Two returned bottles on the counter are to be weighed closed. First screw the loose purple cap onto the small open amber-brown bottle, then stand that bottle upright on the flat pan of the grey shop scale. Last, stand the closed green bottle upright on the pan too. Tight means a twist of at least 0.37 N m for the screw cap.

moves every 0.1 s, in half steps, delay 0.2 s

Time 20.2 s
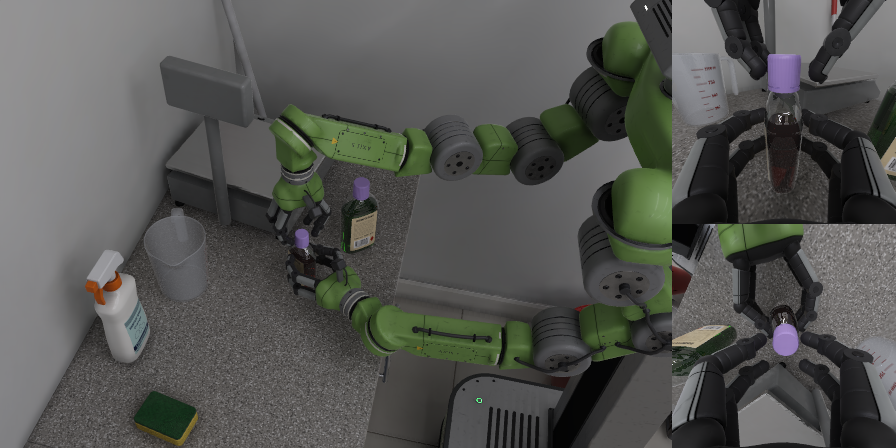C547 R490757483500600500421500438037t518474646i518527646m482526647r482474646e562713499 L492775479437512577578500563031t519522645i518475646m482476646r482523645e608758420

R496498489500400500500
R499498489499398502500e495490493
R501498487499400502500e497502495
R503498487500402500500e497502492
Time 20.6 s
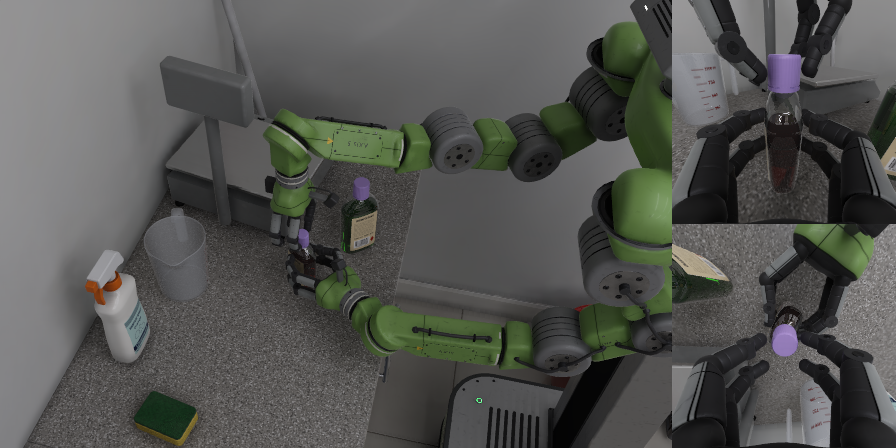C547 R488757480500600500486500401037t518474646i518527646m482526647r482474646e562709497 L492775479437512577578500563031t519522645i518475646m482476646r482523645e608758420

R506496487500404500500e501500493
R509498489500408500500e502502494
R508500494500430500500e504504498
R508500497500454500500e501504498
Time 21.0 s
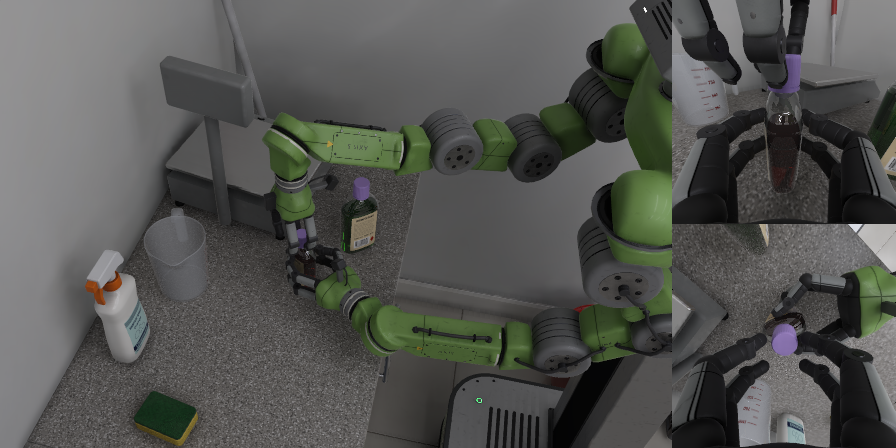C547 R488757477500600500556500417037t518474646i518527646m482526647r482474646e562709496 L492775479437512577578500563031t519522645i518475646m482476646r482523645e608759420

R506498500500478500500
hold
hold
hold
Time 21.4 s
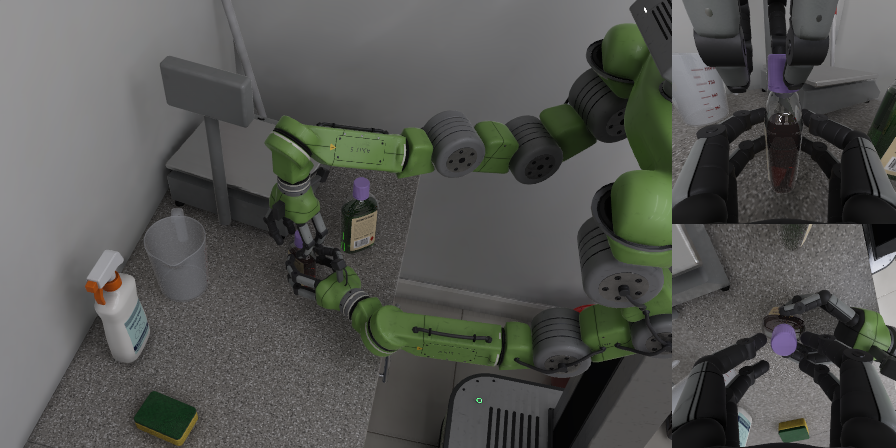C547 R489757476500600500578500438037t518474646i518527646m482526647r482474646e562710495 L492775479437512577578500563031t519522645i518475646m482476646r482523645e608759420

Rt500504500i500496500m500494499r500505500
hold
Rt500504500i500496500
Rt500504500i500496500m500495500r500505500
